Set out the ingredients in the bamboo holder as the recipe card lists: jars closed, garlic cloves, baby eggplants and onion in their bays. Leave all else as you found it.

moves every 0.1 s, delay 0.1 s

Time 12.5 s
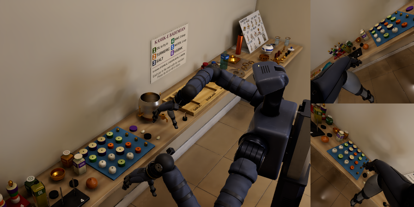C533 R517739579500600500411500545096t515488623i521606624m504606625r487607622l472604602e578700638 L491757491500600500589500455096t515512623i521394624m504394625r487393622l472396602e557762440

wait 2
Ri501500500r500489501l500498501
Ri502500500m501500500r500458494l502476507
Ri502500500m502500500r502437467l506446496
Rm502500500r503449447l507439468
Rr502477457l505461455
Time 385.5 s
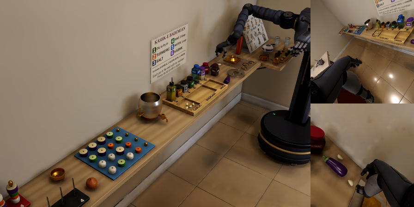C533 R636781870505600507416500554018t515523624i515571626m506543574r490540566l478539560e690699918 L727708731500600500586500552096t515512623i521394624m504394625r487393622l472396602e810704717

R500509500
R500504500
hold
R501500500
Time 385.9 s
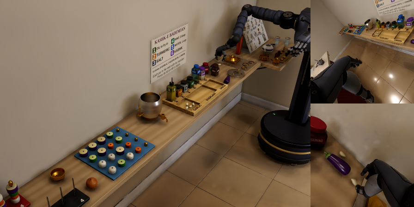C533 R636786870505600507416500554018t515523624i515571626m506543574r490540566l478539560e689700916 L727708731500600500586500552096t515512623i521394624m504394625r487393622l472396602e810704717

hold
hold
hold
R500507500
R500514501
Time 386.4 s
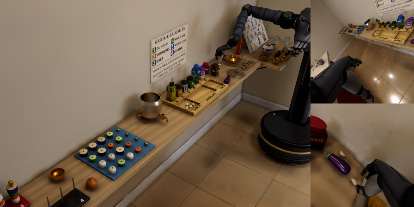C533 R637787870505600507416500554018t515523624i515571626m506543574r490540566l478539560e689700916 L727708731500600500586500552096t515512623i521394624m504394625r487393622l472396602e810704717

R500519501501501500500
R500519501
R500515500
R500510500
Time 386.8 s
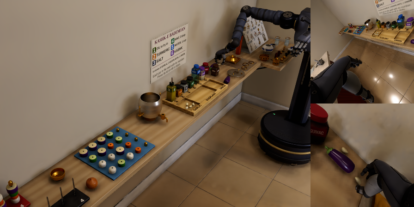C533 R637795870505600508416500554018t515523624i515571626m506543574r490540566l478539560e686701913 L727708731500600500586500552096t515512623i521394624m504394625r487393622l472396602e810704717

hold
hold
Rt500504500i500495500
Ri500494500
Rt500504500
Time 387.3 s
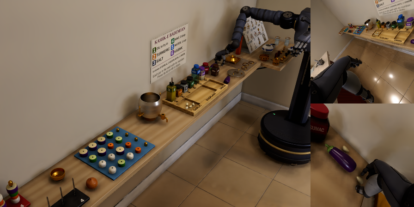C533 R636797870505600508416500554018t515524624i515570626m506543574r490540566l478539560e685702912 L727708731500600500586500552096t515512623i521394624m504394625r487393622l472396602e810704717

Rt500504500i500494499
Ri500494499
Rt500503500i500495500
Rt500503500i500496500
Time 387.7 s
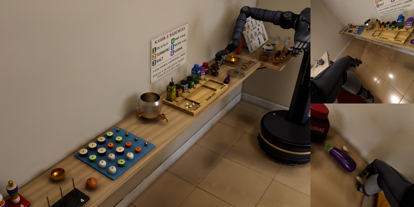C533 R636797870505600508416500554009t515529624i516563625m506543574r490540566l478539560e685702912 L727708731500600500586500552096t515512623i521394624m504394625r487393622l472396602e810704717

Rt499504500i500496500
Rt500504500i501495500
Rt500502499i500497499
Rt501507498i501493497m500500498r500500498l500500498
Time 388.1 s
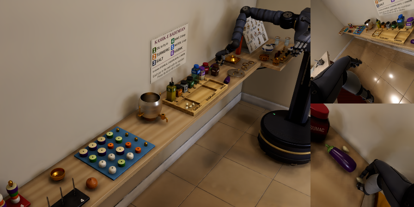C533 R636796870505600508416500554005t515531625i516560626m506543574r490540566l478539560e685702912 L727708731500600500586500552096t515512623i521394624m504394625r487393622l472396602e810704717

Rt502511497i502489496m501500497r500500497l501500497
hold
Rt501512497m500500497r500500497l501501497
Rm500500497r500500497
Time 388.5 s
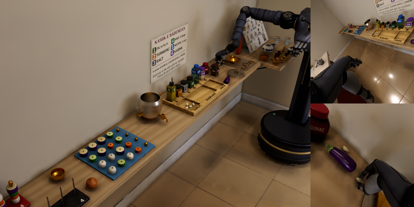C533 R636797870505600508416500554003t515532624i516558625m507543572r490540564l479539557e685702912 L727708731500600500586500552096t515512623i521394624m504394625r487393622l472396602e810704717

Rm500500497l501500498
Rt502510497m500500497r500500497l500500498
R500499500
R500490499m500500497r500501497l500500498
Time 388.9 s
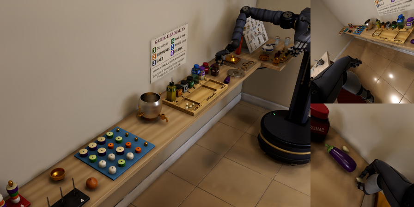C533 R636797870505600508416500554003t515533624i516558625m507543568r490540560l479540554e685702912 L727708731500600500586500552096t515512623i521394624m504394625r487393622l472396602e810704717

R500480496500499500500
R498473487500498500500m500500497r500501498l500501498
R495470477500497500500
R492472465500495500500
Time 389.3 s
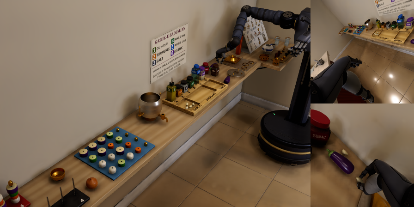C533 R636789867505600508415500553003t515533624i516558625m507543565r490541558l479540552e687701913 L727708731500600500586500552096t515512623i521394624m504394625r487393622l472396602e810704717

R490476458500494500500m500501499r499501499l500501499
R489478455500494500500
R490479454500494500500
R490479454500493500500e482504471
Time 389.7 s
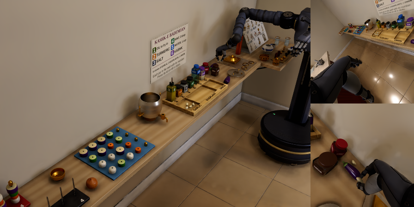C533 R632778850504600508411500546004t515533624i516558625m507544563r490542556l478541551e682704906 L727708731500600500586500552096t515512623i521394624m504394625r487393622l472396602e810704717

R490481454500493500500e483501468
R489486452500493501500
R489494451500493501500
R489503451500493500500
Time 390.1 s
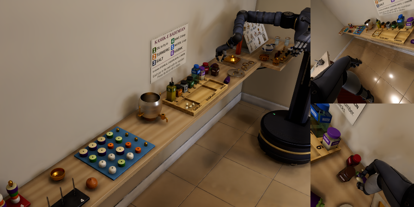C533 R628770829503600509407500536004t515533624i516558625m507544563r490542556l478541551e674705892 L727708731500600500586500552096t515512623i521394624m504394625r487393622l472396602e810704717

R489512453499493500500
R490517457499494500500
R492518463500495500500
R494516472500496501500
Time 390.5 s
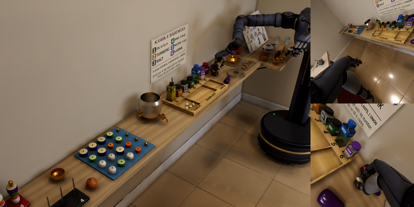C533 R623774808503600509404500527004t515533624i516558625m507544563r490542556l478541551e670709874 L727708731500600500586500552096t515512623i521394624m504394625r487393622l472396602e810704717

R496511480499497501500t503511497r500501499
R498506490
hold
hold
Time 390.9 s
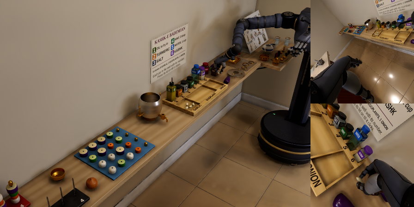C533 R621779799502600509402500522004t516533624i516558625m507544563r490543556l478542551e669712864 L727708730500600500586500552096t515512623i521394624m504394625r487393622l472396602e810704717

hold
hold
B505500500
B514500500
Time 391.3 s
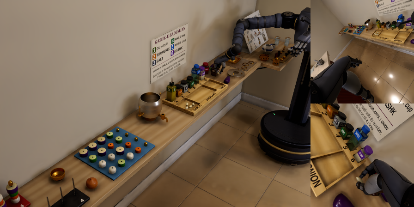C533 R621779799502600508402500522004t517533624i516558625m507544563r490543556l478542551e669712865 L727708731500600500586500552096t515512623i521394624m504394625r487393622l472396602e810704717

B524500500
B533500500
B541500499
B548500499
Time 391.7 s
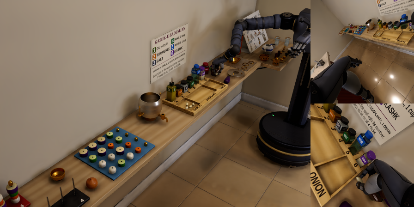C533 R615779792501600508402500522004t517533624i516558625m507544563r490543556l478542551e663712857 L722708723500600500586500552096t515512623i521394624m504394625r487393622l472396602e804704709

B555500499
B560500500
B564500500
B566500499
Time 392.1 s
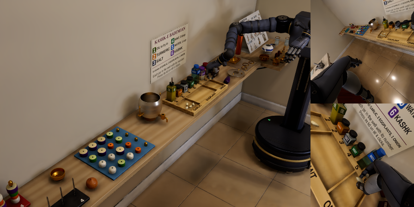C533 R601779773501600508403500522004t517533624i516558625m507544563r490543556l478542551e649712838 L707708704500600500586500552096t515512623i521394624m504394625r487393622l472396602e790704690

B567500499
B566500499
B565500499
B561500500
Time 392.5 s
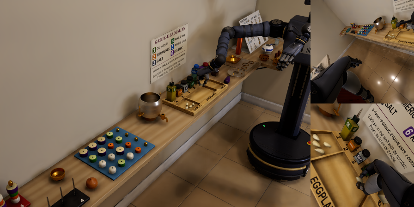C533 R583779749502600508403500523004t517533624i516558625m507544563r490543556l478542551e631712815 L688708681500600500586500551096t515512623i521394624m504394625r487393622l472396602e772704667

Rt501511497 B557500500
B551500500
B544500499
B535500499
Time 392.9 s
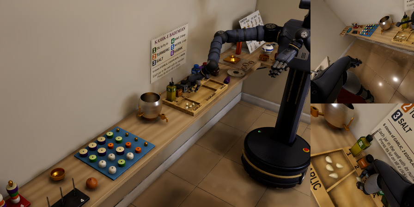C533 R567779729502600509403500523004t517533624i516558625m507544563r490543556l478542551e616712795 L673709660500600500586500551096t515512623i521394624m504394625r487393622l472396602e756704646

B526500500
B517500500
B508500500
hold
